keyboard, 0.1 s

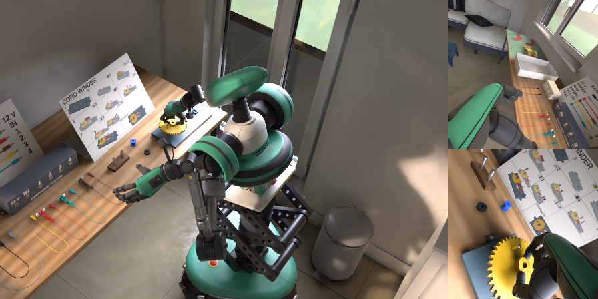R -112 1556 1643, 1 99 12, -100 0 8, 12, tips 17 28 107, 18 64 108, 6 45 62, -10 43 56, -22 42 51. L -217 1264 1062, -68 53 50, 50 -15 85, 96, tips 15 12 123, 21 -106 124, 4 -106 125, -13 -107 122, -28 -104 102. Base. Camera 1613, 6 72 69, 100 -8 0

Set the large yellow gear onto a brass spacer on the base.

R> f3 x12
